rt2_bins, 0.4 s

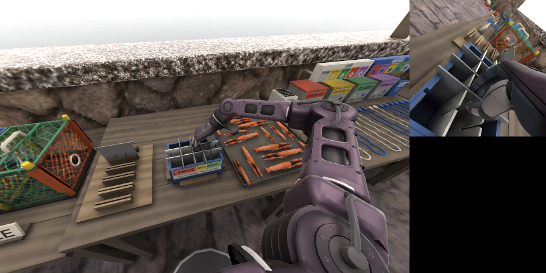R 448 -224 102, 1 7 -100, 27 96 7, 16, tips 13 25 104, 20 54 105, 5 54 105, -9 34 55, -18 33 49. Base. Head -31 44. Camera 122 -45 529, 62 -36 -69, -51 -86 0

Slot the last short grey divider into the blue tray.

0 159 178 154 125 130 63 203 128 128 128 128 128 128 128 128 128 128 128 128 128 128 128 128 128 128 128 128
